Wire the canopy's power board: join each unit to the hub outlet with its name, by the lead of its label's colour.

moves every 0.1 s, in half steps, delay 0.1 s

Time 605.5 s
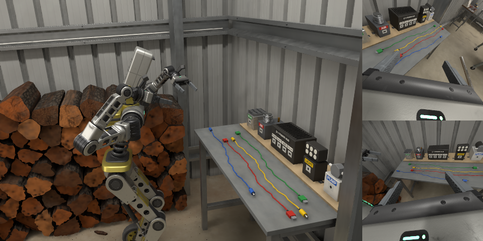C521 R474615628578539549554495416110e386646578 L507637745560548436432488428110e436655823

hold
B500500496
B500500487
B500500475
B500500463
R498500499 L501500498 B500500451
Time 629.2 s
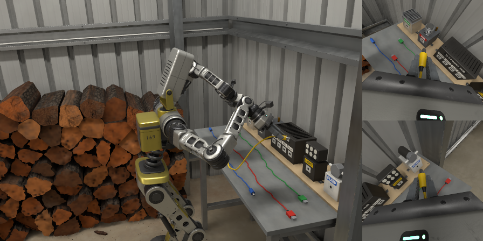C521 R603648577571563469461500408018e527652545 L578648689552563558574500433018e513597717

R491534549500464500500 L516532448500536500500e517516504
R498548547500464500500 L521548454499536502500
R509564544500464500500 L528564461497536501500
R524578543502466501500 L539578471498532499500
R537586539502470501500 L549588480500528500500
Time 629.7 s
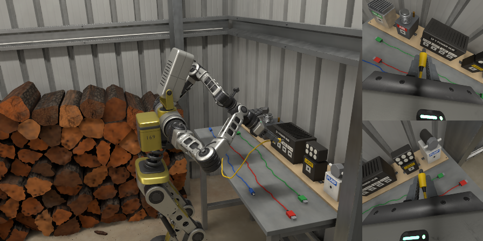C521 R602659591578563496495500400018e518653541 L583659675568563537547500412018e518602718

R549588531500478500500 L557590490500524500500
R558586525500482500500 L562586501500520500500
R562584522500486500500 L565584507500514500500
R564582519500490500500 L565582510498510499500e531556497
R567578518500492500500 L569578512498510499500e532568502
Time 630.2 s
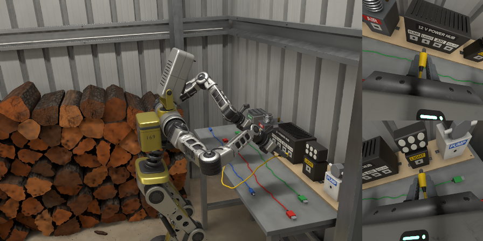C521 R615683599576563512516500401018e522658543 L599683673574563522528500404018e528617719

R570574518498494499500e545532533 L570574514500508500500e532580507
R567566518498496499500 L568568517e527582503
R560554514501498498500 L560556514501502498500e521578502
R545538508 L543538512
R530524506 L528524509
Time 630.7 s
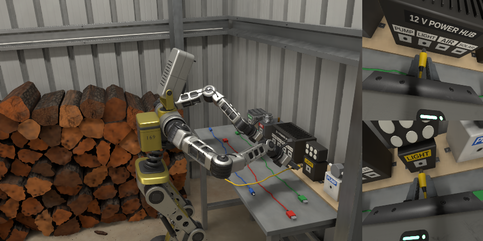C521 R633702604576563517522500402018e534667551 L617703676576563517522500402018e536637719

R515512503 L516510506
R506504502 L508502503
L502500501
hold
hold
R506500502 L506498502
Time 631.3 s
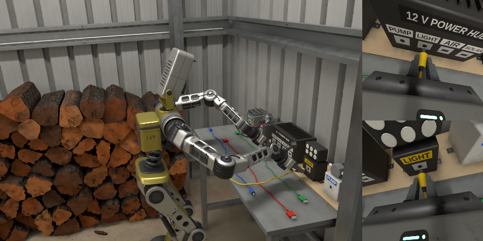C521 R637706605576563517521500402018e536669554 L621706677576563517522500402018e537642718

R514500504 L512498503
R518500505 L517500504
R518500505 L518500502e503520499
R519498503 L519500503e502522501
R521500504 L523500506498500499500e502518497
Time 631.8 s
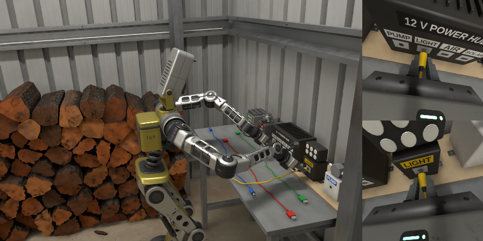C521 R641706606576563517521500402018e539670557 L624706677576563517522500402018e537644717

R530500506 L532500507e503520492
R533500505 L533500508
R536500507499498497500 L538500508
R536500507 L539500510
R533500505501500496500 L533500508
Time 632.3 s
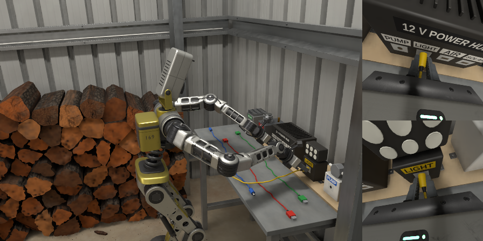C521 R644706607574565517522500402018e542670560 L627706678575564517522500403018e537649715

R531500504
R522500503 L524500504
R513500502 L515500503
R503500499 L504500501
R497500498 L497500501
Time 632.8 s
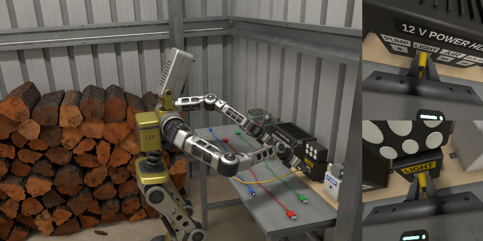C521 R644706607574565516522500402018e542670560 L627706678575564517522500402018e538648716

R497500498 L496500499
R497498498
hold
hold
R498498499 B500500500
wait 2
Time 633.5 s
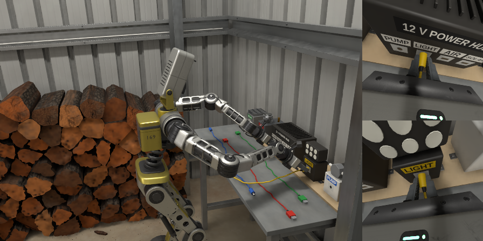C521 R644706607576563517522500402018e541670559 L627706678576563517522499402018e538647717

hold
R498498499500500500516 L496500499500500500516
hold
hold
hold
R496496499 L497494501
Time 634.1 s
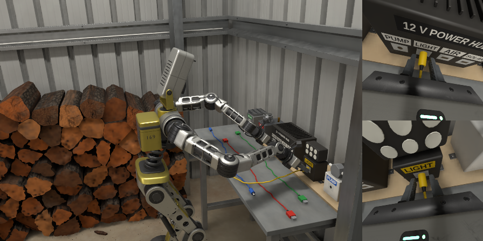C521 R643706606576563517522500402034e541670559 L627706678576563517522499402034e538647718

R483480496 L488480497
R473470489500506500500 L474466499500496500500
R474470485500520500500 L459456511502484501500
R479474481501532498500 L454454529502472501500
R482476476501536498500 L455466552500466500500
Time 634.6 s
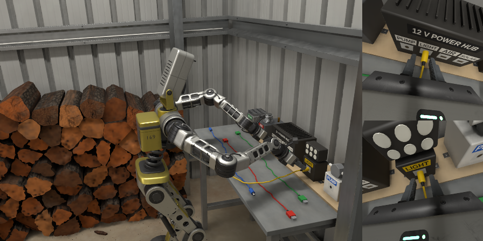C521 R638700604577563509512500401034e538668556 L620698680575563523529500404034e537641720

R483482472500538500500 L458482566500464500500
R484486470500538500500 L465496570499464502500
R485490468500538500500 L471502572500464500500
R486494467500538500500 L472504570500464500500
R489498466500538500500 L473506569502464501500e496494514
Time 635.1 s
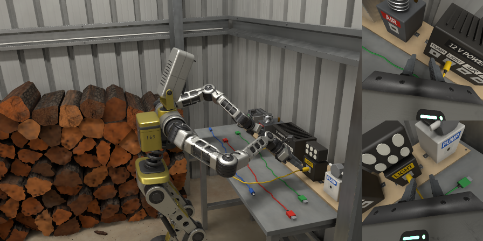C521 R634695596576563482476501403034e539668556 L610695698563562546559499419034e535636727

R489502466499538502500 L473506566502464501500
R489504466499538502510 L473504566500464500510
R491504467498538499500 L473506566500466500500
R491506467498538499500 L472506563500466500500
R489508466500538500500e517498518 L472504563500464500500
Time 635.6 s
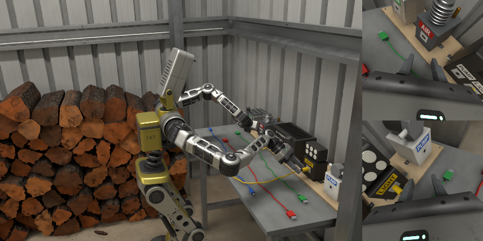C521 R630696585562562453440500420044e544670562 L602696718542563566584499446044e534636733

R488508468500538500500e518488517 L471504565502464501500
R490508469500538500500e519482518 L471506565502464501500
R490510469500538500500e519478518 L471506565500464500500
R488512468500538500500e520480521 L470504566500464500500
R488514471500538500500e520482523 L470506566500466500500
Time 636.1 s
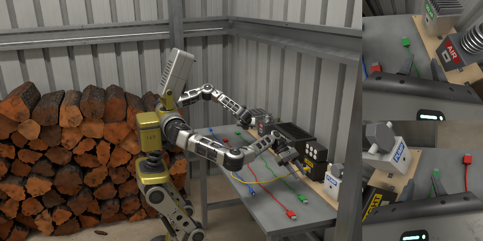C521 R627699577544562435417500444044e548667566 L595698734520562575597500475044e533638737

R490518472500538500500e519482525 L469512568500466500500
R490520472500536500500e519482525 L470520566502466501500
R491522477500532500500e520488528 L474528560502468501500
R495524482499526502500e515496527 L479536549500474500500
R497524486500516500500e514498519 L489534531500484500500
